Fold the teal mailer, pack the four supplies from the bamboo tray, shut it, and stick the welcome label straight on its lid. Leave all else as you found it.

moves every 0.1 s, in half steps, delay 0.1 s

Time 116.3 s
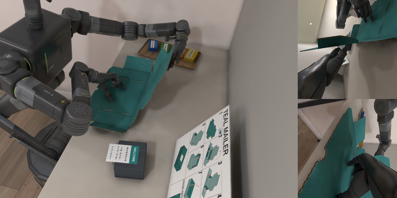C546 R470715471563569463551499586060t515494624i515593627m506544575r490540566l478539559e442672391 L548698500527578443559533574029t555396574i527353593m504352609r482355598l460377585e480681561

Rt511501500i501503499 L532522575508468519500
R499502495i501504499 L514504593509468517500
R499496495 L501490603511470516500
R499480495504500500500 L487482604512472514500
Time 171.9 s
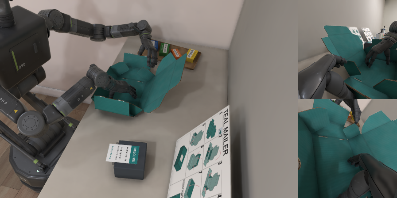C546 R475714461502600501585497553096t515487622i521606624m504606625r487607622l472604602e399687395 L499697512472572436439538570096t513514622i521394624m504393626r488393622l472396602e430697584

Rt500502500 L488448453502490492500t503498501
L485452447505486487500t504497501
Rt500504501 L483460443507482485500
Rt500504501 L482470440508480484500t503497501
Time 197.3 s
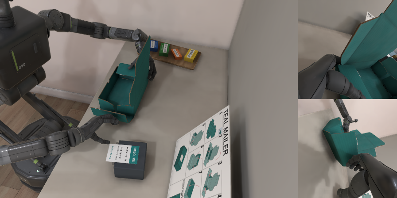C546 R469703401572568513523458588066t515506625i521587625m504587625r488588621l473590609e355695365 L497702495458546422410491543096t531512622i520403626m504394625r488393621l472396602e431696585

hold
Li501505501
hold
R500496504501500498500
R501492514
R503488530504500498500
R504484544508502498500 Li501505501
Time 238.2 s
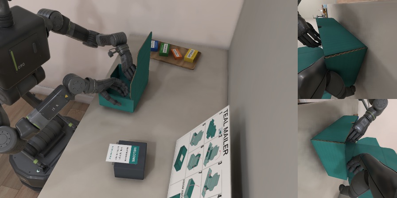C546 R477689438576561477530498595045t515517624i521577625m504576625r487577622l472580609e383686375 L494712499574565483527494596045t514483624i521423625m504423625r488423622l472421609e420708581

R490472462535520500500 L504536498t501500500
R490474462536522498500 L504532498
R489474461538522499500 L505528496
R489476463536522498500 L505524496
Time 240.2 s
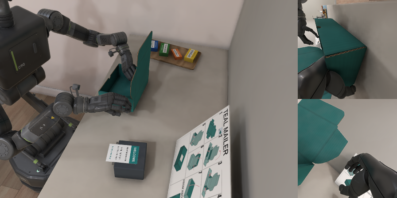C546 R482682413572569506568427508045t515517624i521577625m504576625r487577622l472580609e371712389 L494711499575564483527494596045t515483624i521423625m504423625r488423622l472421609e420708581

hold
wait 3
R504500500
R505502499
hold
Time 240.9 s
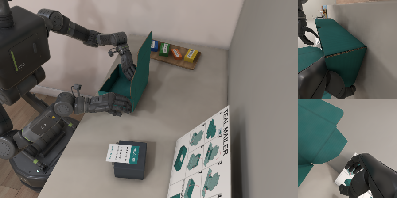C546 R483682413573568505568427507045t515517624i521577625m504576625r487577622l472580609e371713390 L494711499575564483527494596045t515483624i521423625m504423625r488423622l472421609e420708581

R505502499
hold
hold
L502526497
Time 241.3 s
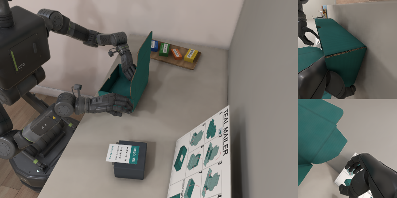C546 R483682413573568505568427508045t515517624i521577625m504576625r487577622l472580609e371712390 L494711499575564483527494596045t515483624i521423625m504423625r488423622l472421609e420708581

L502526492
L500526488t500500501
L499526486
L499526486
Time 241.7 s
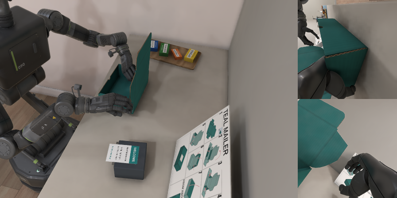C546 R483682413573568505568427507045t515517624i521577625m504576625r487577622l472580609e371712390 L493711497575564483527494596045t515483625i521423625m504423625r488423622l472421609e421708580

L500526488t501500500
hold
hold
L501526494
Lt500499500
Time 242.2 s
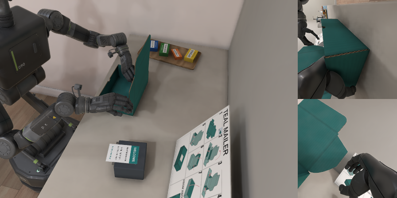C546 R483682413573569505568427508045t515517624i521577625m504576625r487577622l472580609e371712390 L493711496574564482528494596046t515484625i521423625m504423625r488423622l472421609e421709580

hold
R503502502
R507500509502498501500 Lt500498499
R509500517502498504500
R512498523
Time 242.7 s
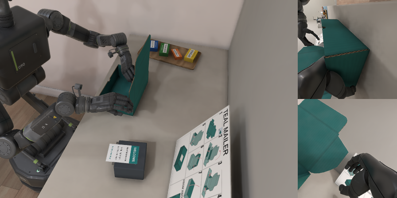C546 R484682414572569507569428508045t515517624i521577625m504576625r487577622l472580609e372712391 L493711496574564482528494596045t515483624i521423625m504423625r488423622l472421609e421709580

R508500526 Lt500499500
R501500522502498501500
R491500518
R486500515
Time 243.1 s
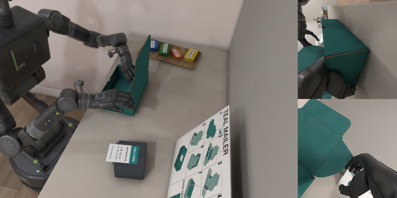C546 R484682419571570508569428508045t515517624i521577625m504576625r487577622l472580609e374713393 L493711496574564482528494596045t515483624i521423625m504423625r488423622l472421609e421709580

R480500518
R476500521499498502500 Lt500500501
R475500522498492503500
R476502525499486506500i501501500
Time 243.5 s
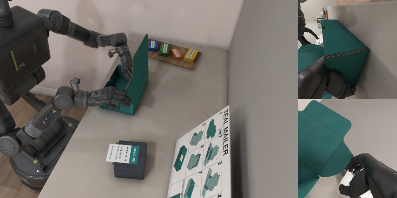C546 R479681422571570508569429508045t515517624i520576625m504576625r487577622l472580609e372714393 L493711496574564481529495596046t515484625i521423625m504423625r488423622l472421609e421708580

R481502524498482508500i502501500
R488502521498484508500
R495500513497488505500 Lt500498500
R499502509i502501500
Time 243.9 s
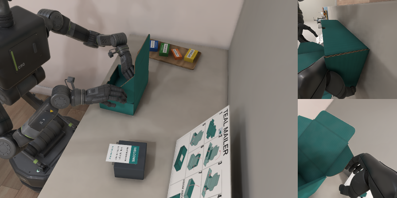C546 R475681425567573514571431515045t515517624i521577625m504576625r487577622l472580609e371712390 L493711496574564481529495596046t515484625i521423625m504423625r488423622l472421609e421708580

hold
hold
Lt501498499
hold
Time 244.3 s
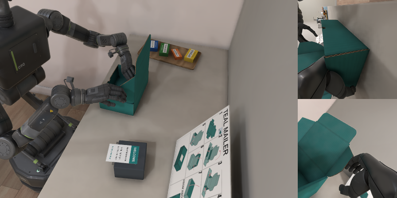C546 R475681426567573515571431516045t515517624i522577625m504576625r487577622l472580609e371712389 L493711496574564482529495596045t515483624i521423625m504423625r488423622l472421609e421708580

hold
R500502507498494503500
R499500513497486505500i500501501
R499498525497476510500
R498496534496470511500
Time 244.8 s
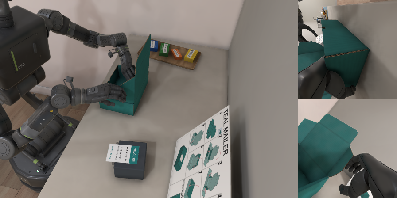C546 R475681427565574518571433520045t515517624i521577626m504576625r487577622l472580609e372710387 L493711496574564482529494596044t515482624i521423625m504423625r488423622l472421609e421709580

R500494539496472511500i500501500 Lt500499501
R502494543497478510500 Lt500500501
R510496546499486506500
R514498546
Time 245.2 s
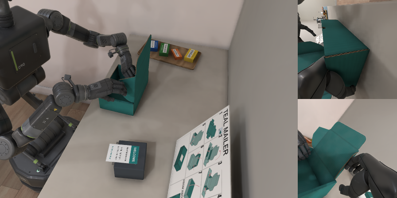C546 R474680435556579526571438534045t515517624i521576626m504576625r487577622l472580609e377704385 L493711496574564481529495596045t515483625i521423625m504423625r488423622l472421609e421708580

R514500534
R510500518i501503500
R500500488
R493500465
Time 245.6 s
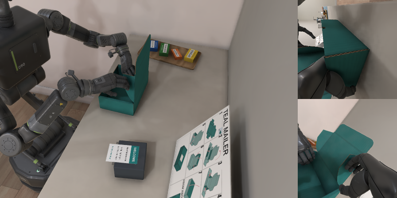C546 R476680441555579527571439535045t515517624i521576626m504576625r487577622l472580609e379704387 L493711496574564482528494596046t515484625i521423625m504423625r488423622l472421609e421709580

R494500443i501503499 Lt500498500
R501502433 L503524495
R510502429498498503500 L503514499
R514500429498496508500i499500500 L505500503
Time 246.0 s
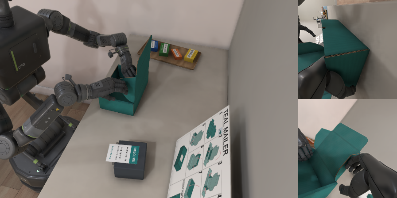C546 R475680431555579527571439535046t515517624i522579625m504576625r487577622l472580609e375702381 L493711496574564482528494596045t515483625i521423625m504423625r488423622l472421609e421708580

R514500434495494513500i499498501 L507474509496500488500
R505498438491494515500 L508444514t500499499e505488508
R494494448489492519500 L504414512495500492500e525476505
R486492457488490521500 L498402508498500499500t500501500e541464501
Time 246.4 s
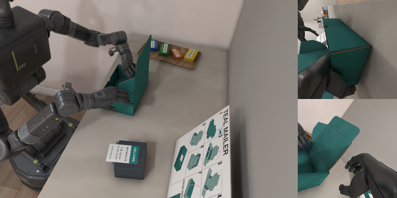C546 R477681418547585525574447541045t515517624i521577626m504576625r487577622l472580609e375695375 L495705498576562481528495596044t515482624i521423625m504423625r488423622l472421609e423706582

R485492467487488522500 L492412505501500510500
R486492473485488521500 L490430505502500520500
R489492479484488523500 L486454508503498530500
R491490483484486523500 L484464511504498535500
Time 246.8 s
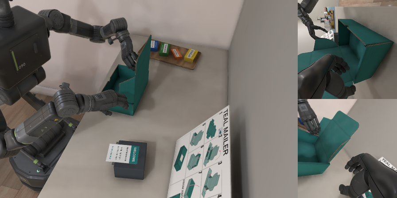C546 R474679411532592520577462551045t515517624i521577626m504576625r487577622l472580609e379685372 L493690500571568481528496596045t515483625i521423625m504423625r488423622l472421609e433697581

R494492487485486521500 L482472510505498538500
R493492489486488520500 L482474510505500538500
R493494491488490516500 L486478508505500531500
R495496492491494511500 L490484505504500521500
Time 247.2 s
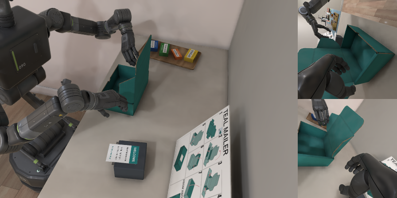C546 R472678409517598513577478560045t515517624i521577626m504576625r487577622l472580609e384677372 L490685502552584485528500596045t515483625i521423625m504423625r488423622l472421609e440690580

L493492503501498510500
R497498498499500502500 L496496500500500504500
hold
L498498499500500500500
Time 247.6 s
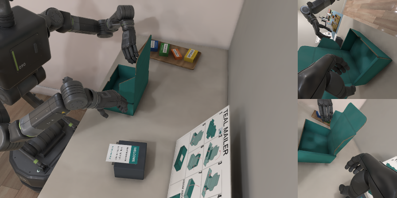C546 R472678408513599511576483562045t515517624i521577626m504576625r487577622l472580609e385676373 L489684502546588486528501596045t515483625i521423625m504423625r488423622l472421609e441689579

hold
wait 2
R494498499
hold
hold
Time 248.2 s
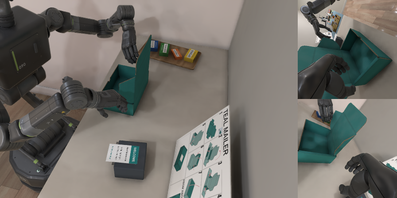C546 R472678408513599511576483562045t515517624i521577626m504576625r487577622l472580609e385676372 L489684503546588486528501596045t515483625i521423625m504423625r488423622l472421609e441689579

hold
L492494505501498503500
L487490511501494505500
L485484526501488510500
L486484538501482517500
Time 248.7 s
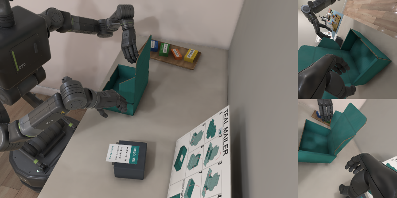C546 R472678408513599511576483562045t515517624i521577626m504576625r487577622l472580609e385676372 L487683504544589487525501597045t515483625i521423625m504423625r488423622l472421609e440688581

L494484557501478522500
L503486569500474523500e484482527
L514490578499470525500
L523494582501468526500
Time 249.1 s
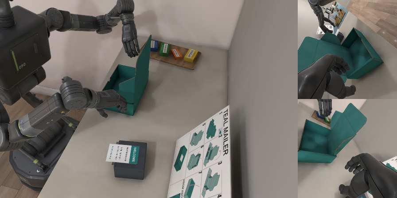C546 R471678408513599511576483562045t515517624i521577626m504576625r487577622l472580609e385676372 L487681516533594493510504599045t515483625i521423625m504423625r488423622l472421609e437684587

L533496578500468523500
L536496568500468523500
L539498556499466521500
L544496547500464519500
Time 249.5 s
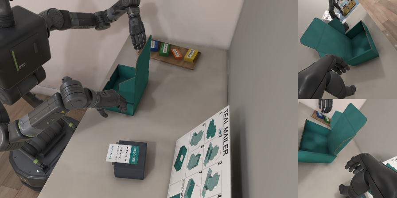C546 R472678408513599511576483562045t515517624i521577626m504576625r487577622l472580609e385676372 L493681530518598498487504599045t515483625i521423625m504423625r488423622l472421609e435680590

L545496541500464516500
L546496537500464516500
L542498532499468513500
L536498526498474511500
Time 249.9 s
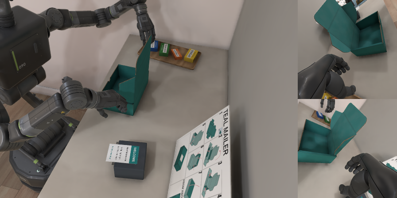C546 R472678408513599511576483562045t515517624i521577626m504576625r487577622l472580609e385676372 L502681539506600500463502593045t515483625i521423625m504423625r488423622l472421609e438677590

L524498519499482509500
L514496511500488504500
L506496506501492503500
hold
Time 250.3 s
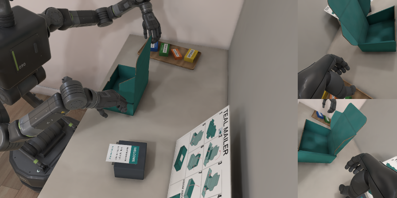C546 R472678408513599511576483562045t515517624i521577626m504576625r487577622l472580609e385676372 L507681542500600500453500588045t515483625i521423625m504423625r488423622l472421609e439675589

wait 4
L497496498
hold
hold
Lt500501500i500498501
Lt500507501i501491502m501495501r500505498l500501500
Lt500517501i502483502m501486502r500521487l503516497
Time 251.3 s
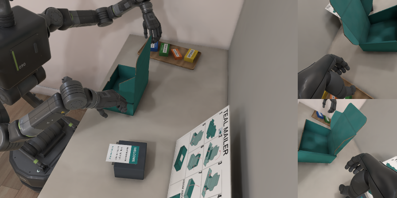C546 R472678408513599511576483562045t515517624i521577626m504576625r487577622l472580609e385676372 L507681542500600500452500588046t515483625i521422626m504423625r488423622l472421609e439675589

Lt500525499i503476499m502477501r502537464l506536482
Lt500523497i502483498m502476499r502531455l507539460
Li501488497r502515459l505523456
Ll502506471
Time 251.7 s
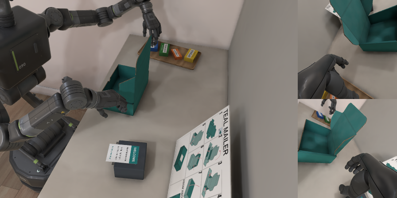C546 R472678408513599511576483562045t515517624i521577626m504576625r487577622l472580609e385676372 L507681542500600500452500588096t515509624i524398626m506398626r490460582l480461582e439675589

Lt500502500l499498489
Lr500499497l500500498
Ll500500498
Lt500492502i500502501m500503500l500500497
L502498501500496500500t500486501i500508501m500508500
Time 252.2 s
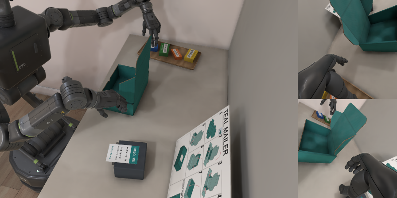C546 R472678408513599511576483562045t515517624i521577626m504576625r487577622l472580609e385676372 L507681542500600500452500588096t515512623i524394624m506394625r490460566l479462562e439675589

L508500502500492500500t500484501i500512501m500512500
L517502506500482500500t500488500i500510500m500512500
L526506511501474498500t500489500m500512500
L534508513501466498500t500494500i500507499m500512500
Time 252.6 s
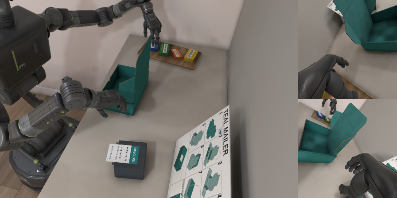C546 R472678408513599511576483562045t515517624i521577626m504576625r487577622l472580609e385676372 L509681543500600500445500584073t515495624i523407626m506407625r490459566l478461559e439675589

L542510516500462500500t500495500i500510500m500505500
L545510515500460500500i500504500m500505500
L545508515501458498500t500499500i500504500m500502500
L545510515501458498500t500497500i500500499m500503500
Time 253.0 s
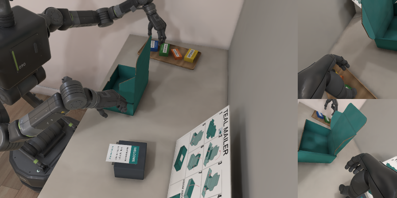C546 R472678408513599511576483562045t515517624i521577626m504576625r487577622l472580609e385676372 L518684546499600500426500567059t515489624i523415626m506416625r490459566l478461559e441676587

L544510517501458498500t501500500i500502500m500501500
L544510517500458500500t500498500m500502500
L545510515501458498500t500501500i500501500m500499500
L546508516501458498500m500499500
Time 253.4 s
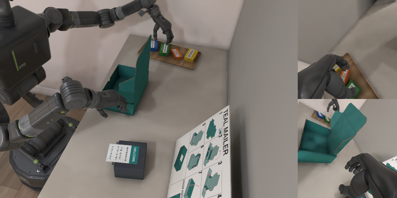C546 R472678408513599511576483562045t515517624i521577626m504576625r487577622l472580609e385676372 L527686549499600500410499544056t515488624i523416625m506418625r490459566l478461559e443676584

L545510515501458498500m500499500
L544510517500458500500
L545510515500458500500
L545510515501458498500
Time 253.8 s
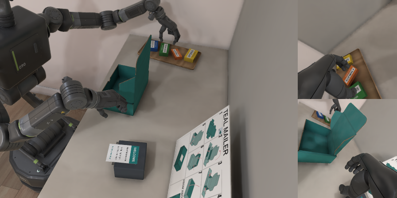C546 R472678408513599511576483562045t515517624i521577626m504576625r487577622l472580609e385676372 L536689553499600500401499517057t515489624i523417625m506417625r490459566l478461559e448676578

L545510515501458498500
L542516516501460498500
L538520514501464498500
L529528510501472498500
